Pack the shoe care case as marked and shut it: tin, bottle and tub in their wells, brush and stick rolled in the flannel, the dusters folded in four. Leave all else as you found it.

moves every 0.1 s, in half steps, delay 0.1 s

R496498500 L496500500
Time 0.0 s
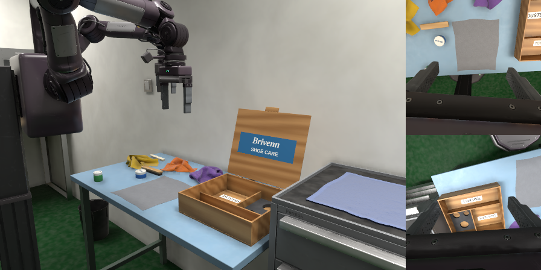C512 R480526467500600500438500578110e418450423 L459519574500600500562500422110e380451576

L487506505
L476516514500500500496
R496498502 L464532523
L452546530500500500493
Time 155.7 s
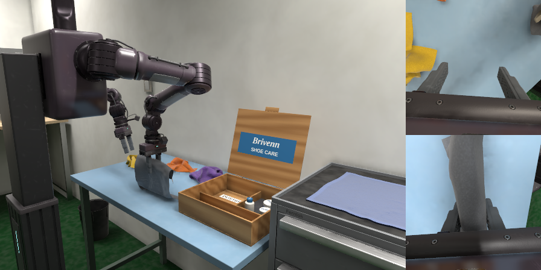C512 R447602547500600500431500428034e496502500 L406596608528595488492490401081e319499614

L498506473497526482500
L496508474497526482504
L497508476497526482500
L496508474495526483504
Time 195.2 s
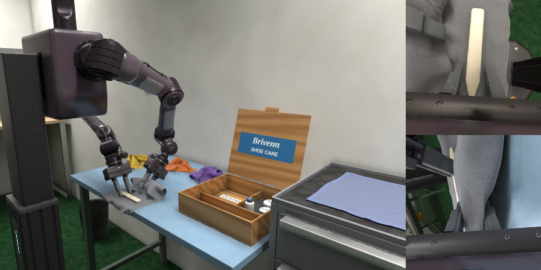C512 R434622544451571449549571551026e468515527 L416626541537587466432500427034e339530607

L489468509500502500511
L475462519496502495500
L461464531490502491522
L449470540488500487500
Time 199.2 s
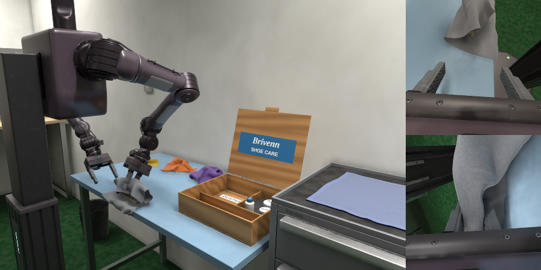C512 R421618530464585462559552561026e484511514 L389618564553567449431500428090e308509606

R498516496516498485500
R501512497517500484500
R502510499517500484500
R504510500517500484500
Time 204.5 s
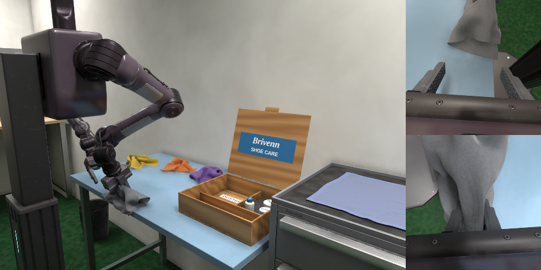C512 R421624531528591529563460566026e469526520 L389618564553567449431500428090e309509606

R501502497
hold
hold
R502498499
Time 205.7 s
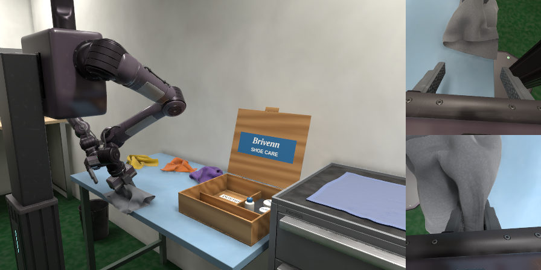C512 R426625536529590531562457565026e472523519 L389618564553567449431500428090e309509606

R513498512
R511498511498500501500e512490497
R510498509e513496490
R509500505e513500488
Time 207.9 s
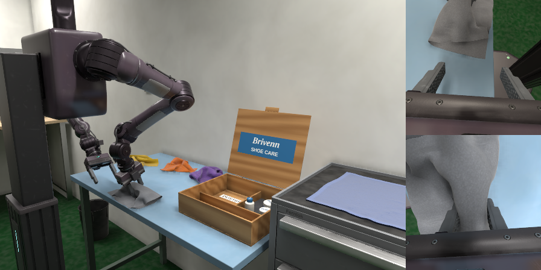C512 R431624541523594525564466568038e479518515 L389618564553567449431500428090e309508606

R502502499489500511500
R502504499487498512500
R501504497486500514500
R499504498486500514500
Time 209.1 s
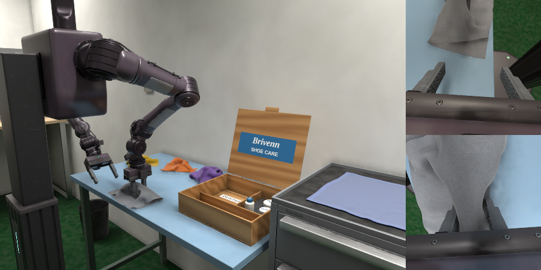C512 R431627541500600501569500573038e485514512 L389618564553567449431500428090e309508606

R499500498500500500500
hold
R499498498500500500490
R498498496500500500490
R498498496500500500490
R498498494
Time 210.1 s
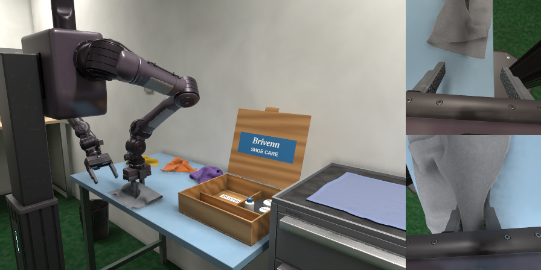C512 R430627540500600500569500573026e484514512 L389618564553567449431500428090e309508606

R501500497500500500490
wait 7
R499496498
R502494499
R506494504
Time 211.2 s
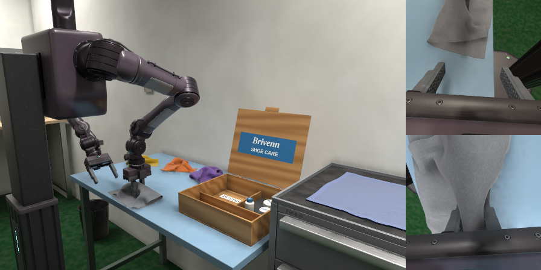C512 R430626540500600500569500573026e485514512 L389618564553567449431500428090e309508606

R509496507
R510498509
R511498511
R511498511
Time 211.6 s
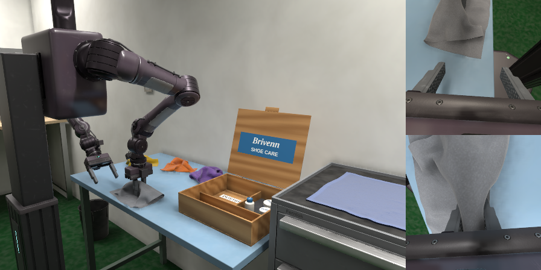C512 R432626542500600500569500573026e485513512 L389618564553567449431500428090e309508606

R513498510
R512498508
R509500507
R507500506
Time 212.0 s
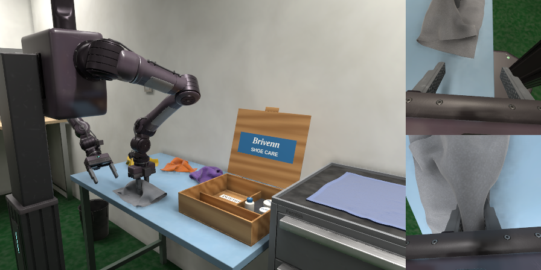C512 R435626545500600500569500573026e485512512 L389618564553567449431500428090e309508606

R503498503
R503498501
hold
hold
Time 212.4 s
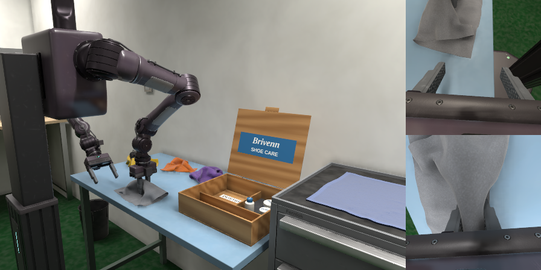C512 R436626546500600500569500573026e485512512 L389618564553567449431500428090e309508606

hold
R500500496 L505494491506502498480
R500502496 L513488484512504493460
L519484477517506489500
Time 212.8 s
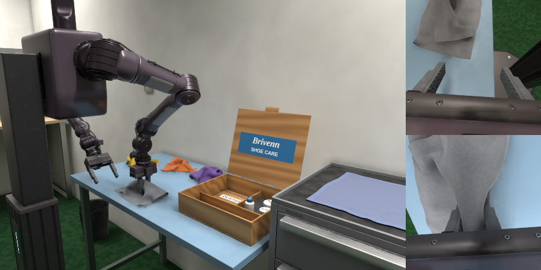C512 R436626546500600500569500573026e485512512 L391617563554568451430504429090e308508606

R499502498 L525484472521508487460
L530484468524508486500
L531486466526510483460
L533490465526510483460
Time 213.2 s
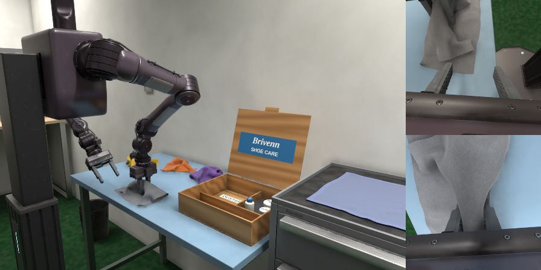C512 R436627546500600500569500573026e485512512 L396614557558570458427522435059e308509606

L536496466526510483460
L538502465524510484460
L540506465524510484460
L540510465525510481471e536544498
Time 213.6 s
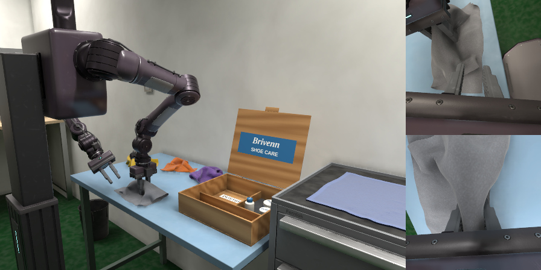C512 R436627546500600500569500573026e485512512 L406614549565569467427545449014e314517605

L540514465525510481500
L540518465525510481500
L540522465524508484500
L541526475513504490500
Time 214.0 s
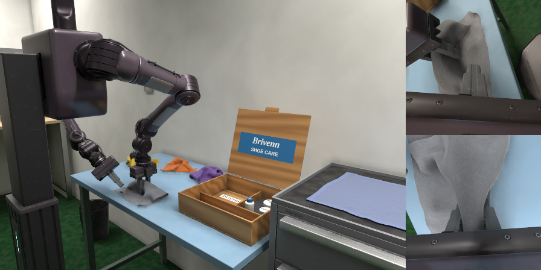C512 R436627546500600500569500573026e485513512 L415618542572565475431563465000e322529603

L542526487
L535522495
L523516497
L510508498
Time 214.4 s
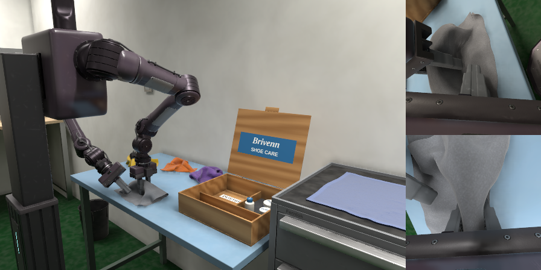C512 R436627546500600500569500573026e485513512 L422623540573564475431564466000e327534601

hold
hold
hold
hold
L502500499
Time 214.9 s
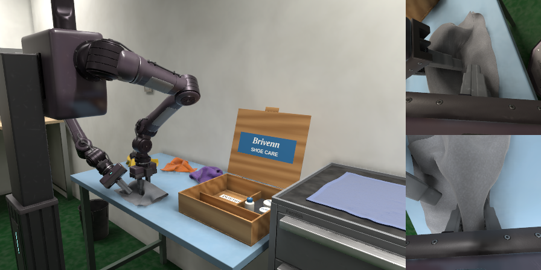C512 R436627546500600500569500573026e485513512 L423624540573564475431564466000e329535601

hold
L499502498
L498504496
hold
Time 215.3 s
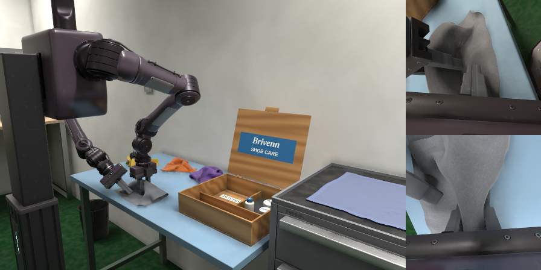C512 R436627546500600500569500573026e485513512 L423625541573564475431564466000e329535601

L501502497
L498504496
L496504495
L493504492
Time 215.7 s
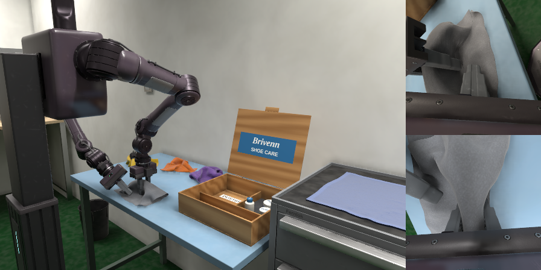C512 R436627546500600500569500573026e485513512 L422625540573564475431564466000e329536600

L491504489
L490504487
L488506486
L485506484
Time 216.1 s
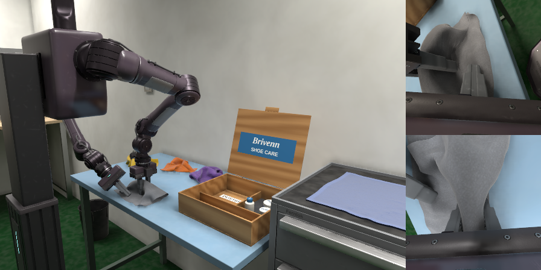C512 R436627546500600500569500573026e485513512 L421626538573564475432565466000e328536600

L483506485
L483506485
L482504483
L482504483
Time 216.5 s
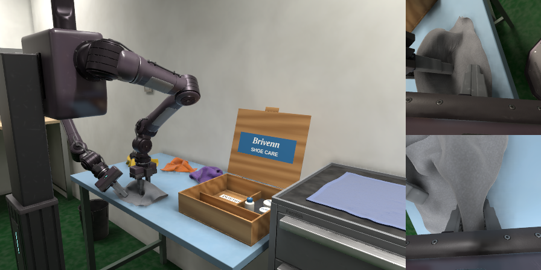C512 R436627546500600500569500573026e485513512 L418626535573564475432565466000e327537598

L485504484
L484504483
L484504483
L486504486
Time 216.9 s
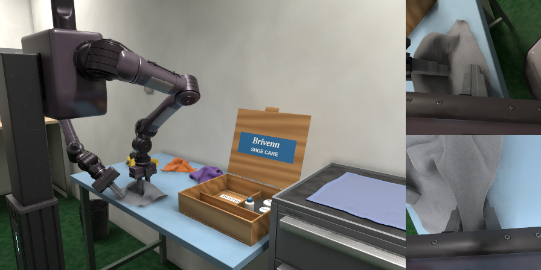C512 R435627546500600499568501573026e485513512 L416626533573564476432565466000e326538598

L488504487501502502500
hold
hold
hold
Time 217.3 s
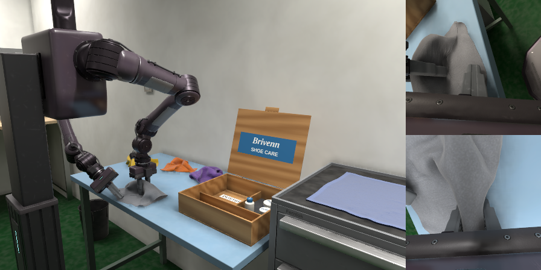C512 R435627546500600499568501573026e485513512 L415626533573563476432565466000e326538597

R498498496 L492504490
R494498491 L489504489
R494500490 L488504487
R493500488 L488504487
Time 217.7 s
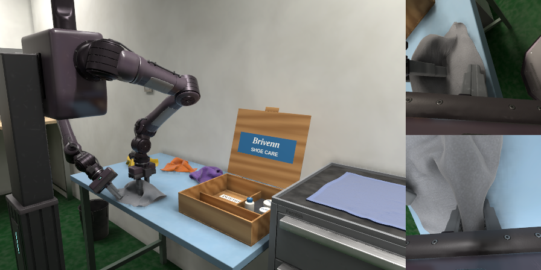C512 R434627544500600500569500573026e485513512 L414626531573564476432565466000e325538597

R490498487 L488504486
R488498487 L486504486
R488500486 L488504487
R488500486 L489502489
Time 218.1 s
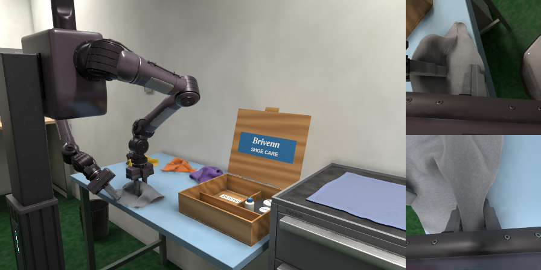C512 R432627542500600500569500573026e485514512 L412626529573564475432565466000e324539596

R488500486 L487494490
R485498484 L485484491501500502520
R486498486 L482476492
R488500487 L474474493
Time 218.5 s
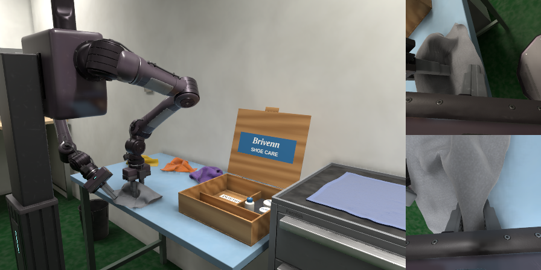C512 R429627539500600500569500573026e484514512 L410623528573564475431565466000e323538596

R491500489 L468476496
R491498489 L468480500
R494498490 L472484501
R497500493 L478490500
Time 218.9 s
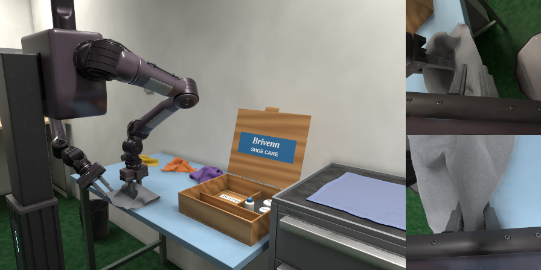C512 R427627537500600500569500573026e484515512 L403619528572565475431564466020e318534597

L487494499
hold
hold
hold
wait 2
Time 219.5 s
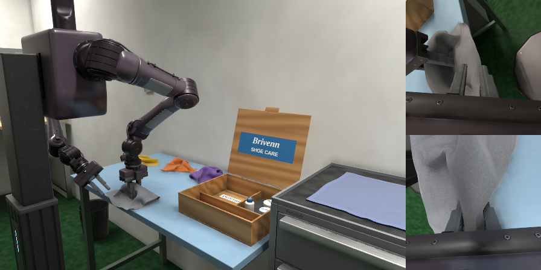C512 R427627537500600500569500573026e484516512 L400618528572564475431564466020e315532597

hold
L498502496
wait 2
L501498497
L499498498500500500505
R498498496 L495500498504496498500
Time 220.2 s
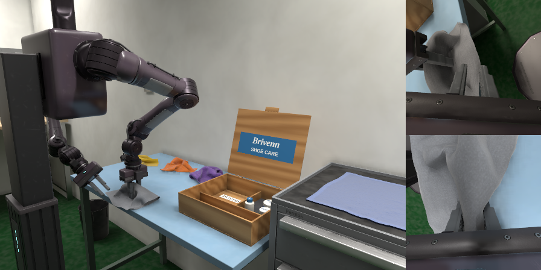C512 R427627537500600500569500573026e484516512 L400618528572564475431564466020e315532597

R495498493 L488502498510494498515
R492500490 L483504496516490498500
R490500487 L481506495521488498526
R491498489 L481510497523486497500
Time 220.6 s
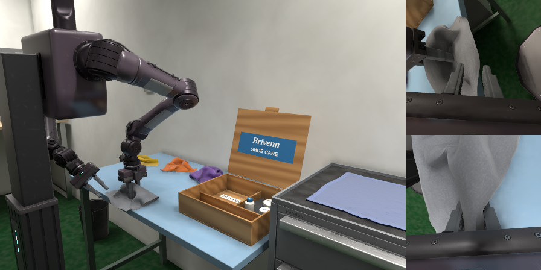C512 R426627536500600500569500573026e484516512 L397619528575565487435569469044e314536593

R494500491 L485514500524484497514
L491514499526484496500e510546451
L496518502526484496500
L503526501524480497500
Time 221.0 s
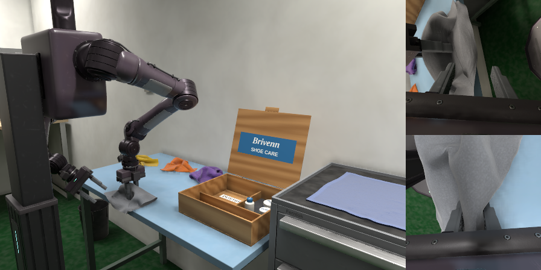C512 R425627535500600500569500573026e483516512 L395622528577563509440576476058e315545582

L507530501522478495500e507544426
L516532502517482495500e502534426
L525532503514484497500e503526432
L533524508508490499500e506516457
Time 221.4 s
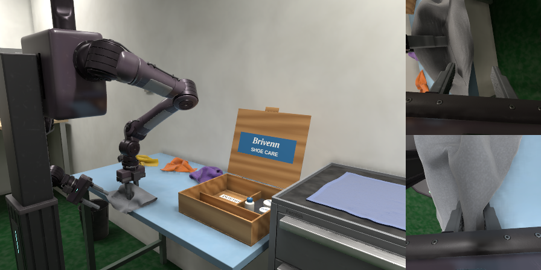C512 R425627535500600500569500573026e483516512 L398630529576558528446581478058e317553566

L538512513504498498500e510508487
L531506513
L523502510
L512500504
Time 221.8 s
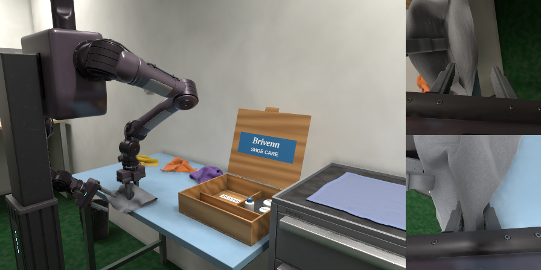C512 R425627535500600500569500573026e483516512 L405632532576557530447582479058e319555564

R499498498
hold
hold
L504498500
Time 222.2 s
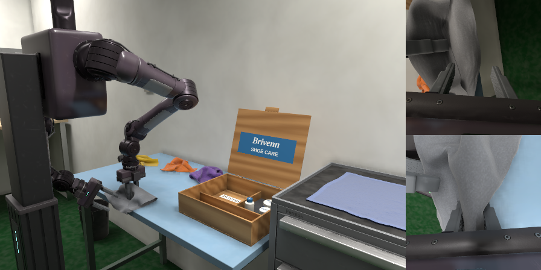C512 R425627535500600500569500573026e483516512 L406632532576557530447582479058e319555564

L508498503500500500496
L508496503
L504494500500500500484
L499490498
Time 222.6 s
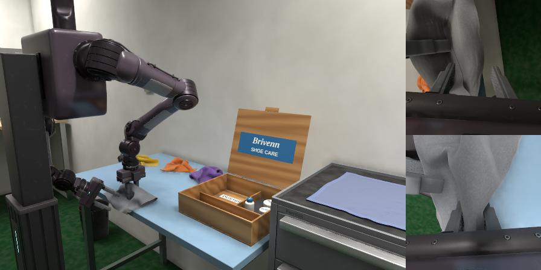C512 R425627535500600500569500573026e483516512 L407631533576557530447582479058e319555565

L494486496500500500472
L491486495
L494486496500500500492
L494486496
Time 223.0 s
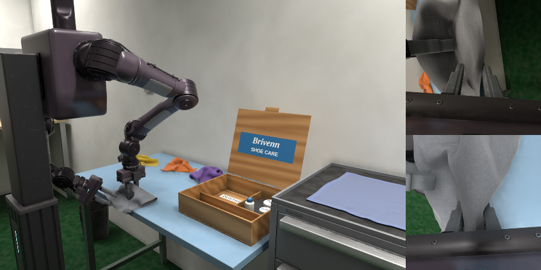C512 R425627535500600500569500573026e483516512 L406628532576558530447582479022e318554566

L494488496
L497492497
hold
hold
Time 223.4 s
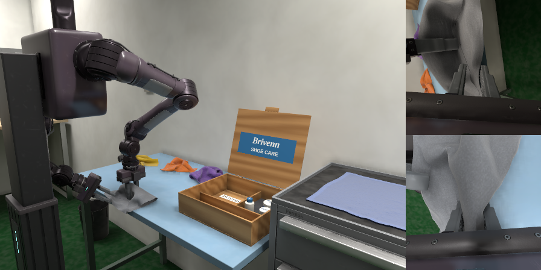C512 R425627535500600500569500573026e483516512 L405626532576558530447582479022e317553566

R496498495
R494498491
R493498492
R494500491 L499500498500500500478
hold
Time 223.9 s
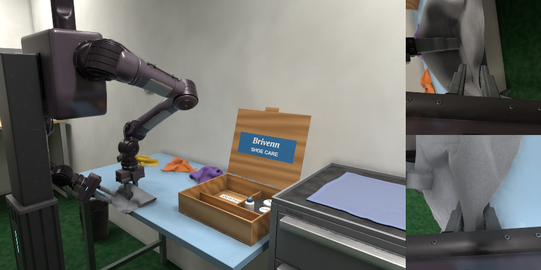C512 R424627534500600500569500573026e483517512 L405626532576557530447582479022e317553566

L498502496
R499498498 L496504495
L494506496
L494506496
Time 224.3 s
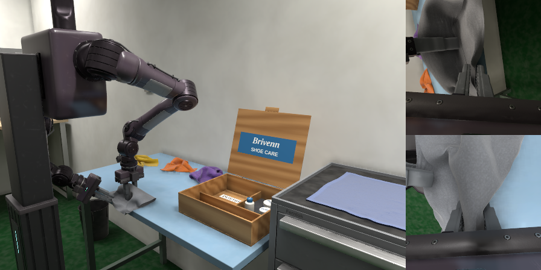C512 R424627533500600500569500573026e483517512 L405627532576558530447582479003e317554566

L496504495
L497504497
hold
hold
